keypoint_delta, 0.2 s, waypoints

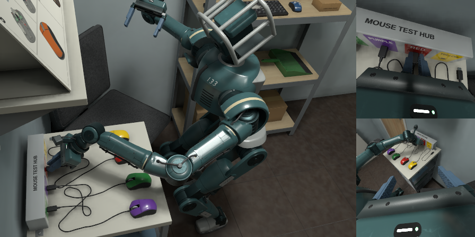R -66 712 1149, -32 57 -76, -93 -6 35, 110. L -333 1009 706, -70 68 -19, -27 0 96, 15. Base. Camera 1051, 8 72 69, 99 -10 0

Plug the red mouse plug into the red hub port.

R500500500 L501500500496500515503500487 B500500500
